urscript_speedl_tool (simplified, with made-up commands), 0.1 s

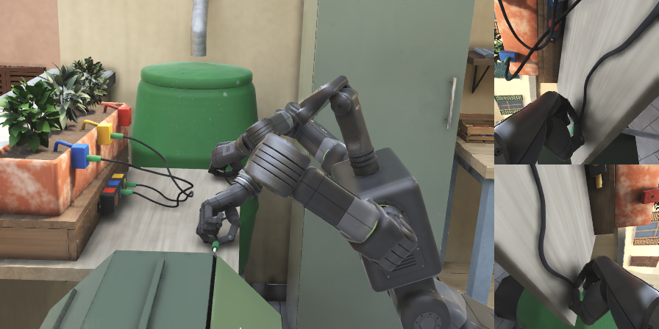R -46 597 1791, 1 77 64, -100 0 1, 0, tips 18 36 107, 19 52 109, 6 43 74, -10 40 66, -21 39 60. L -48 597 1298, -1 76 -65, 100 0 -1, 0, tips 17 -37 107, 19 -53 109, 6 -43 74, -10 -40 66, -21 -39 60. Base. Camera 600, 1 30 95, 100 -4 0

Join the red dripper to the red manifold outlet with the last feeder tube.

right: speedl(in_tool([-0.033, 0.067, -0.084, -0.23, -0.05, -0.25]), a=5)
right: rq_move(255)
right: set_thumb([0.001, 0.011, -0.007])
right: set_index([-0.001, -0.015, -0.004])
right: set_middle([0.000, 0.000, 0.000])
right: set_ring([0.000, 0.000, 0.000])
right: set_little([0.000, 0.000, 0.000])
left: speedl(in_tool([-0.076, -0.005, -0.118, 0.15, 0.01, 0.21]), a=5)
left: rq_move(254)
left: set_thumb([0.000, -0.010, -0.006])
left: set_index([0.012, 0.009, -0.012])
left: set_middle([0.000, 0.000, 0.000])
left: set_ring([0.000, 0.000, 0.000])
left: set_little([0.000, 0.000, 0.000])
set_base([0.000, 0.000, 0.00])
